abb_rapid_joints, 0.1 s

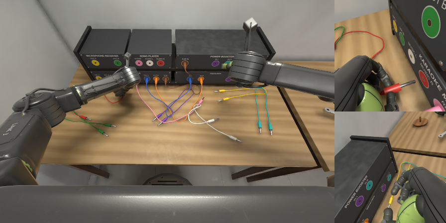R joints 80 53 -86 125 -147 100 -12, 523 -243 269, 71 23 -67, 17 -97 -17, 14, tips 17 27 106, 17 68 108, 6 44 74, -10 40 66, -22 39 59. L joints 61 28 -82 76 32 -88 156, 596 219 55, 44 -15 -88, 1 -98 17, 1, tips 18 -35 106, 19 -56 108, 6 -46 62, -10 -44 55, -22 -42 50. Torso joints 446. Base. Head 0 58. Camera 92 0 640, 52 0 -85, 0 -100 0
T_ROB_R: MoveAbsJ [79.9,52.5,-86.2,124.7,-147.4,100.0,-12.1], vmax, fine, tool0;
T_ROB_R: g_MoveTo 14.1;
T_ROB_R: Set_thumb [16.7,26.5,106.4];
T_ROB_R: Set_index [17.1,67.7,107.8];
T_ROB_R: Set_middle [6.0,43.6,74.5];
T_ROB_R: Set_ring [-9.9,40.1,65.8];
T_ROB_R: Set_little [-21.7,39.3,59.1];
T_ROB_L: MoveAbsJ [61.1,27.6,-82.3,76.5,31.6,-88.1,155.5], vmax, fine, tool0;
T_ROB_L: g_MoveTo 1.2;
T_ROB_L: Set_thumb [17.5,-34.7,106.0];
T_ROB_L: Set_index [19.0,-56.2,108.1];
T_ROB_L: Set_middle [6.3,-45.6,62.5];
T_ROB_L: Set_ring [-10.2,-43.6,55.5];
T_ROB_L: Set_little [-22.0,-41.9,50.2];
Set_torso [446.3];
Set_base [0.0,0.0,0.0];
Set_head [0.1,58.3];

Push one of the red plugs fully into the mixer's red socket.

T_ROB_R: MoveAbsJ [80.0,52.6,-86.2,124.8,-147.4,100.0,-12.1], vmax, fine, tool0;
T_ROB_R: g_MoveTo 14.3;
T_ROB_R: Set_index [17.0,67.5,107.7];
T_ROB_R: Set_middle [6.0,43.6,74.4];
T_ROB_R: Set_ring [-9.9,39.9,65.6];
T_ROB_R: Set_little [-21.5,39.5,58.3];
T_ROB_L: MoveAbsJ [62.2,25.8,-81.6,72.7,33.7,-88.6,152.7], vmax, fine, tool0;
T_ROB_L: g_MoveTo 0.4;
T_ROB_L: Set_thumb [19.3,-49.6,97.9];
T_ROB_L: Set_index [21.5,-41.4,98.8];
T_ROB_L: Set_middle [6.3,-45.5,62.6];
T_ROB_L: Set_ring [-10.3,-43.7,55.3];
T_ROB_L: Set_little [-21.5,-41.9,50.4];
